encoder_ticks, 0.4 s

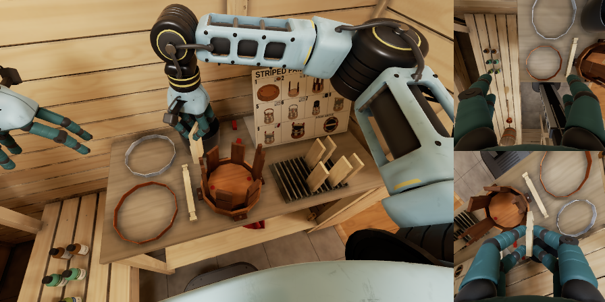R joints 99 21 -90 93 -81 92 -168, 457 -24 1101, 0 1 -100, 50 86 1, 5, tips 19 -10 130, 19 11 131, -19 10 130, -19 -11 130. L joints 116 62 -100 110 106 -98 137, 434 265 1153, 0 0 -100, 0 -100 0, 112, tips 19 66 131, 19 -66 131, -19 -66 131, -19 66 131. Torso joints 771. Base. Head -15 54. Camera 124 -18 1461, 56 -15 -81, -26 -96 0
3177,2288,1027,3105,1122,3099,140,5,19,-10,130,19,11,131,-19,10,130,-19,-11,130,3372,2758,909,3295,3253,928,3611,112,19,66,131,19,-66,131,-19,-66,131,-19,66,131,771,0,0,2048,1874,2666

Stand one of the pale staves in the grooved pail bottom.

3116,2354,991,3196,1047,3010,160,0,19,5,124,19,-12,119,-19,-11,120,-19,10,120,3371,2759,909,3295,3253,928,3610,112,19,66,131,19,-66,131,-19,-66,131,-19,66,131,771,0,0,2048,1875,2666
